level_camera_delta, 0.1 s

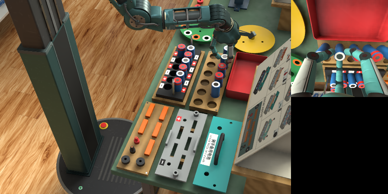R 230 1037 1138, 0 100 0, -74 0 -68, 28, tips 0 -23 153, 20 12 153, -19 11 154. Base. Camera 1114, -6 74 67, 100 8 0

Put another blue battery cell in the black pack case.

R500499500500500500483t500518491i479488487m521488486 B500500500
